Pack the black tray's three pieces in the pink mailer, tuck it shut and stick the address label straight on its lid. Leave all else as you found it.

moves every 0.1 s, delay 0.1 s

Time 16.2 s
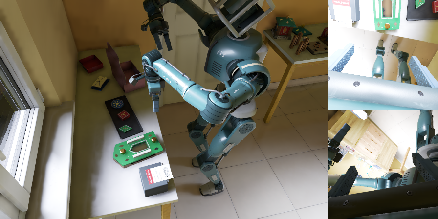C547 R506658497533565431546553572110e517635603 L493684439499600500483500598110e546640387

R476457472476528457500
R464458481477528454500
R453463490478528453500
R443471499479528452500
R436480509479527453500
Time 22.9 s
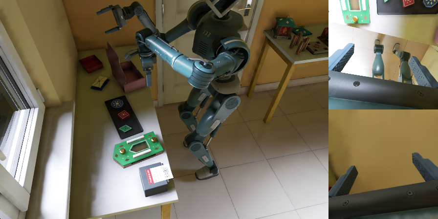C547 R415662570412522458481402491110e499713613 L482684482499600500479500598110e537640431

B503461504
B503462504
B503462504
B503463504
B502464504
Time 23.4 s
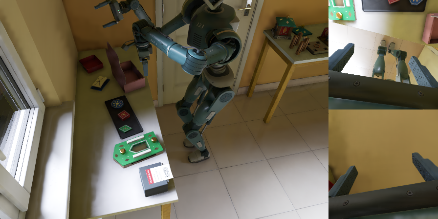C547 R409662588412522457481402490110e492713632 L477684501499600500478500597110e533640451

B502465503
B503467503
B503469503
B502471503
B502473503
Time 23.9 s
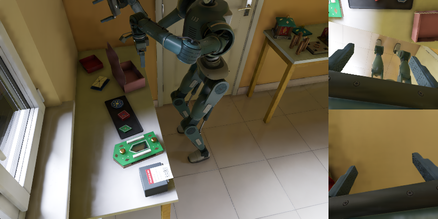C547 R403662604413522456481402490110e486713649 L472684517499600500476500597110e529640469

B502476503
B501479502
B501481502
B501484502
B501487501
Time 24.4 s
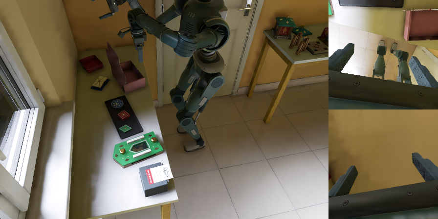C547 R399662614413522455481402490110e481713660 L469684529499600500475500597110e526640481

B501489501
B501492501
hold
hold
hold
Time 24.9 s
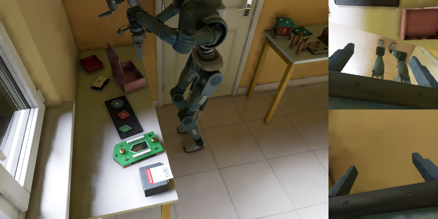C547 R397662619414522455481402490110e480713665 L468684533499600500475500597110e525640485

L497505498500503500487
L494510497500507501500
L489519494501511502500
L485525491502515503500
L483529490502518503500
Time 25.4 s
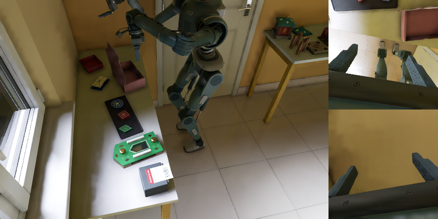C547 R397662619414522455481402490110e480713665 L465689532498600501485499599097e524643484

L483530490502519503500
L483530490502518503500
L483529490501518504500
L483529490501519504500e497512500
L482530490502519503500
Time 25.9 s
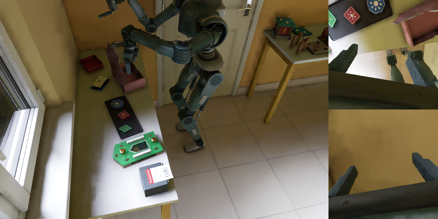C547 R397662618414522455481402490110e480713665 L456705526494600505519496598097e523652483

L483529491502518503500
L483530491502519504500
L483529490501519504500
L483529490501519503500
L483529490502518503500
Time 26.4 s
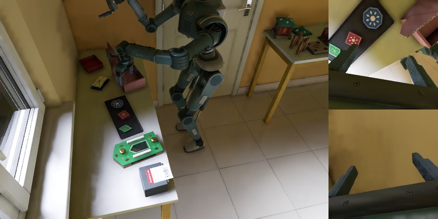C547 R397662618414522455481402490110e479713665 L447722520491599511553495585097e520661484

L483530491502518503500
L483529494501518504500e489514510
L482529498501519504500e488514513
L482529502501519504500e486517516
L482528506502518503500e482518521
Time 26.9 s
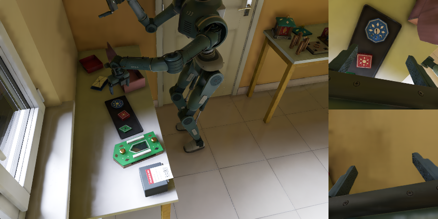C547 R397662618414522455481402490110e479713665 L437738516490598518579497561097e514670489

L482530508502517503500
L484530508501514503500
L491526506500509502500
L496519502
L499510500
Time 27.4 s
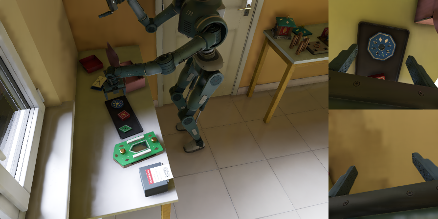C547 R397662618414522455481402490110e480713665 L429754520492597523593499537097e506680501

hold
hold
hold
L500508500500500500493
L500518501
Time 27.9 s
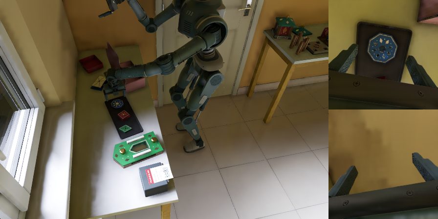C547 R397662618414522455481402490110e480713665 L429756520491597522593500537097e505682502

L500524502
L500526501500501501500
L500523501
L500517500
L499508500
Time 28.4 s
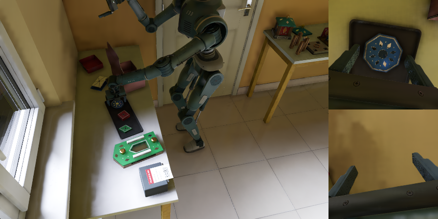C547 R397662618414522455481402490110e480713665 L429769520491597523593500536090e504689508

L500503500
hold
L500500500500500500492
hold
L500500500500500500492
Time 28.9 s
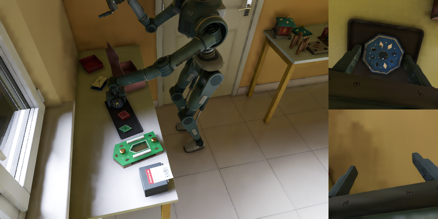C547 R397662618414522455481402490110e480713665 L429770520491597523593500536082e504690510

L500500500
L500500500500500500492
hold
hold
hold
L500492500
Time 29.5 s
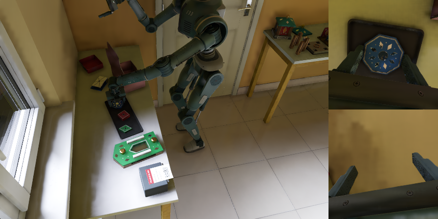C547 R397662618414522455481402490110e480713665 L429770520491597523593500536075e504690510

L501482500
L508470499500498500500e509478472
L518464499500497499500
L532470498500495499500
L544481499500494499500
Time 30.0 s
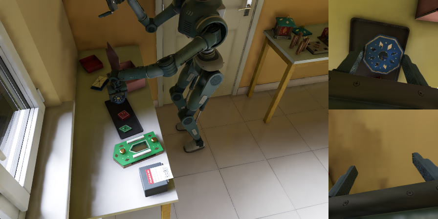C547 R397662618414521454481402490110e480713665 L434757520490597522592501539075e508682499

L551489500501493500500
L554492500501492500500
L555494499501492499500e541488471
L555495499500492499500
L554494501500491499500
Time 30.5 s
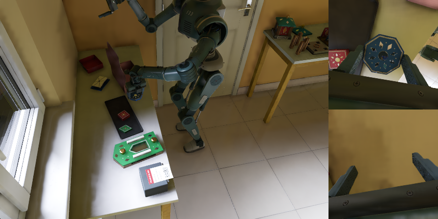C547 R397662618414521454481402490110e480713665 L462752520487597521586501552075e530674478

L553494503500491499500
L547494508500490499500
L539494513501490499500
L526494520501489499500
L515494527500488500500
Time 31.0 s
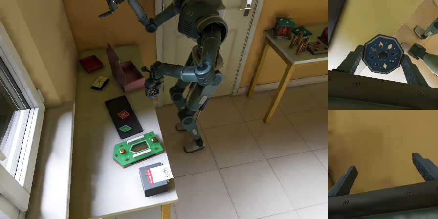C547 R397662618414521455481402490110e480713665 L487748525484597518574500567075e550672470

L500494533500488500500e476501507
L487494536500489499500
L475495537500491499500
L468496540500491500500
L464497540500491500500
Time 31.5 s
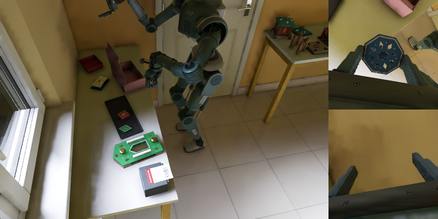C547 R397662618414522455481402490110e480713665 L481745543481597514560500580075e536673475

L462496540500491501500
L462496539500492501500e457503535
L462496539500492500500e459501539
L461496540500492500500e463502541
L462497539500492501500e468504543
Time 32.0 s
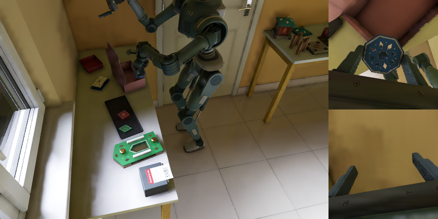C547 R397662618414522455481402490110e480713665 L462743563479597511547500588075e511676494

L462496539500492501500e472502544
L462496539500492501500e475501547
L462496538500492501500e479501548
L465497536500493501500e483500548
L473498528500494500500
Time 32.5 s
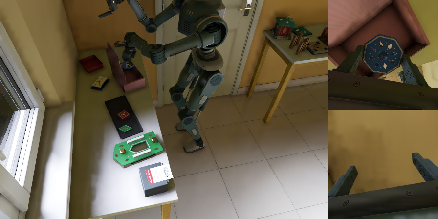C547 R397662618414522455481402490110e480713665 L439741586478597507531500595075e496677519

L482498518500496501500
L490499508
hold
hold
hold
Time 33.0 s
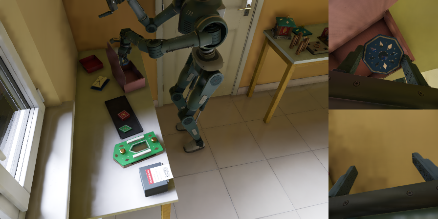C547 R397662618414522455481402490110e480713665 L432741593477597506527500596075e492677532

L500507499
L500516499
L500529500
L500537500501500500500
L501541500
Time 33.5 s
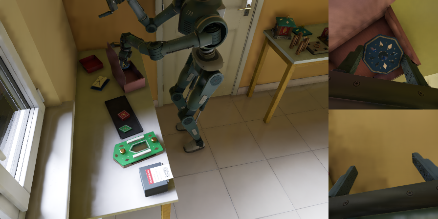C547 R397662618414522455481402490110e480713665 L432750593477597506527500596075e493681533

L501541500e504519510
L500534500
L500525500
L500518500
L500513500
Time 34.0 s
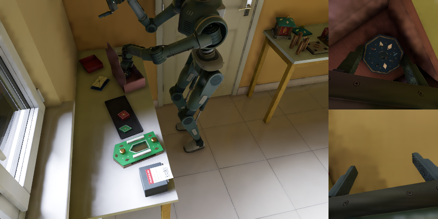C547 R397662618414522455481402490110e480713665 L433769593477597507527500596075e495691538

L500506500
L500502500500500500511
hold
L500500500
hold
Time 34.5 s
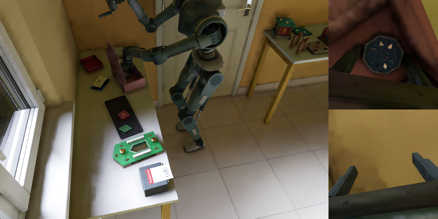C547 R397662618414522455481402490110e480713665 L433771593477597507527500596086e496693539

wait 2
L501492500
L502481501
L503467501
L504456501500499500492e493475486
L507453496500498500500
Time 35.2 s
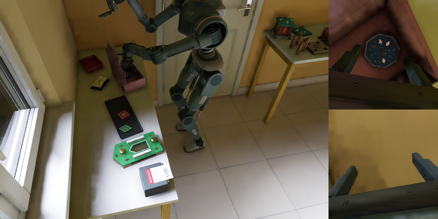C547 R397662618414521455481402490110e480713665 L433763593477597507527500596086e495689536

L512457488500497499500
L518470474500494499492
L523484462499492500500
L525496455499491500496e516495455
L525502452500490499500e520496455
